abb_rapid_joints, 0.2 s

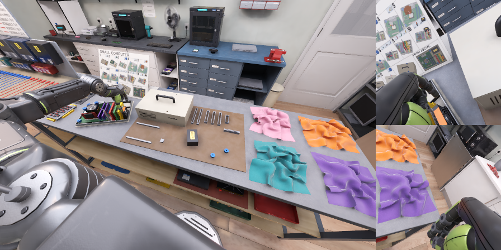R joints 131 105 -113 129 -119 90 -124, 348 -469 219, 0 0 -100, 82 -57 0, 0, tips 14 43 123, 24 50 125, 6 51 126, -10 41 60, -21 40 55. L joints 97 93 -108 82 80 -43 21, 425 638 104, 1 -2 -100, -90 -43 0, 45, tips 15 -5 124, 15 -88 125, 6 -43 74, -10 -41 66, -22 -39 59. Torso joints 464. Base. Head 28 48. Camera 90 38 572, 59 31 -74, 47 -88 0
T_ROB_R: MoveAbsJ [131.1,104.6,-112.8,129.2,-118.5,89.8,-123.8], vmax, fine, tool0;
T_ROB_R: g_MoveTo 0.0;
T_ROB_R: Set_thumb [14.5,43.0,123.4];
T_ROB_R: Set_index [24.2,49.8,125.4];
T_ROB_R: Set_middle [5.5,51.1,125.6];
T_ROB_R: Set_ring [-9.9,41.3,60.3];
T_ROB_R: Set_little [-21.1,40.4,54.6];
T_ROB_L: MoveAbsJ [96.9,93.0,-108.2,82.3,79.5,-43.0,21.4], vmax, fine, tool0;
T_ROB_L: g_MoveTo 45.2;
T_ROB_L: Set_thumb [14.7,-5.4,124.3];
T_ROB_L: Set_index [14.9,-87.8,125.2];
T_ROB_L: Set_middle [6.0,-43.4,74.3];
T_ROB_L: Set_ring [-10.3,-40.5,65.9];
T_ROB_L: Set_little [-21.7,-38.5,59.1];
Set_torso [464.4];
Set_base [0.0,0.0,0.0];
Set_head [28.1,47.9];

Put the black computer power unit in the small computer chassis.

T_ROB_R: Set_thumb [16.3,45.7,122.5];
T_ROB_R: Set_index [24.0,49.1,125.3];
T_ROB_R: Set_middle [5.5,48.6,124.5];
T_ROB_R: Set_ring [-10.0,41.6,60.1];
T_ROB_R: Set_little [-21.0,40.8,54.1];
T_ROB_L: g_MoveTo 60.0;
T_ROB_L: Set_thumb [14.7,4.6,124.3];
T_ROB_L: Set_index [19.9,-97.8,126.2];
T_ROB_L: Set_middle [5.0,-53.4,106.3];
T_ROB_L: Set_ring [-10.3,-40.5,66.0];
T_ROB_L: Set_little [-21.4,-38.6,59.2];
